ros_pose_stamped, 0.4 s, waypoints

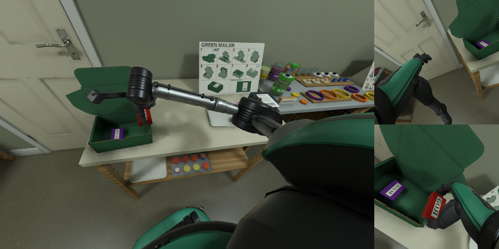R 504 -87 126, 1 0 -100, 98 -19 1, 70, tips 15 4 124, 24 88 125, 7 88 125, -10 42 56, -22 42 51. L 433 329 172, 13 -16 -98, -97 19 -16, 96, tips 16 36 106, 21 -130 107, 4 -130 108, -13 -131 105, -31 -125 83. Base. Head -30 42. Camera 131 -41 482, 54 -37 -75, -50 -87 7
right_pose: {position: {x: 0.5042, y: -0.0871, z: 0.1260}, orientation: {x: 0.771, y: 0.637, z: 0.006, w: 0.004}}
right_gripper: {position: 0.0695}
right_thumb: {thumb_x: 0.0146, thumb_y: 0.0037, thumb_z: 0.1243}
right_index: {index_x: 0.0236, index_y: 0.0880, index_z: 0.1253}
right_middle: {middle_x: 0.0066, middle_y: 0.0883, middle_z: 0.1255}
right_ring: {ring_x: -0.0099, ring_y: 0.0422, ring_z: 0.0560}
right_little: {little_x: -0.0219, little_y: 0.0418, little_z: 0.0506}
left_pose: {position: {x: 0.4331, y: 0.3288, z: 0.1722}, orientation: {x: -0.628, y: 0.771, z: -0.106, w: 0.001}}
left_gripper: {position: 0.0960}
left_thumb: {thumb_x: 0.0156, thumb_y: 0.0365, thumb_z: 0.1060}
left_index: {index_x: 0.0211, index_y: -0.1300, index_z: 0.1074}
left_middle: {middle_x: 0.0038, middle_y: -0.1300, middle_z: 0.1082}
left_ring: {ring_x: -0.0126, ring_y: -0.1309, ring_z: 0.1045}
left_little: {little_x: -0.0307, little_y: -0.1250, little_z: 0.0834}
base: {forward: 0.0000, left: 0.0000, turn_left: 0.000}
head: {pan: -0.524, tilt: 0.734}

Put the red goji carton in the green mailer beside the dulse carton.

right_pose: {position: {x: 0.5271, y: -0.0510, z: 0.0681}, orientation: {x: 0.792, y: 0.610, z: 0.007, w: 0.008}}
right_gripper: {position: 0.0548}
right_thumb: {thumb_x: 0.0150, thumb_y: 0.0169, thumb_z: 0.1242}
right_index: {index_x: 0.0235, index_y: 0.0804, index_z: 0.1252}
right_middle: {middle_x: 0.0065, middle_y: 0.0824, middle_z: 0.1251}
right_ring: {ring_x: -0.0104, ring_y: 0.0417, ring_z: 0.0566}
right_little: {little_x: -0.0215, little_y: 0.0418, little_z: 0.0505}
left_pose: {position: {x: 0.4328, y: 0.3283, z: 0.1724}, orientation: {x: -0.627, y: 0.771, z: -0.106, w: 0.001}}
left_thumb: {thumb_x: 0.0155, thumb_y: 0.0366, thumb_z: 0.1059}
left_index: {index_x: 0.0210, index_y: -0.1302, index_z: 0.1072}
left_middle: {middle_x: 0.0039, middle_y: -0.1301, middle_z: 0.1082}
left_little: {little_x: -0.0302, little_y: -0.1254, little_z: 0.0835}
base: {forward: -0.0001, left: -0.0001, turn_left: 0.000}
